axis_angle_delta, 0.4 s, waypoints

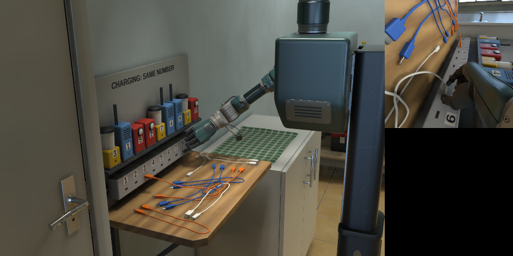R 575 -326 67, 77 8 -64, -8 100 3, 13, tips 15 27 124, 15 66 125, 7 45 70, -10 40 62, -21 39 56. Base. Camera -146 1043 625, 43 -85 -29, -90 -44 -3

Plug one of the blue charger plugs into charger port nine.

position: -0.3 0.0 0.2; gripper: 1.3; thumb: 0.0 0.0 0.0; index: 0.0 0.0 0.0; middle: -0.1 0.0 0.2; ring: 0.0 0.0 0.4; little: 0.0 0.0 0.3
base: 0.0 0.0 0.0
